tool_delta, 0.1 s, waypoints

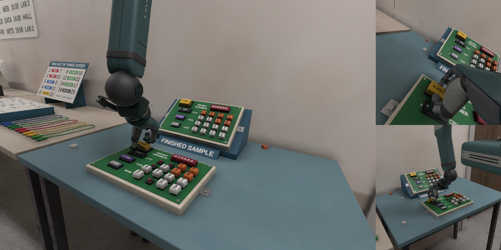R -128 246 537, -19 97 13, 54 0 84, 12, tips 17 28 106, 17 65 108, 6 45 63. Base. Camera 272, 2 29 96, 100 -5 0

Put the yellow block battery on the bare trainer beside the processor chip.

R500500505500500500488t500506498i501492497m500500500 B500500501
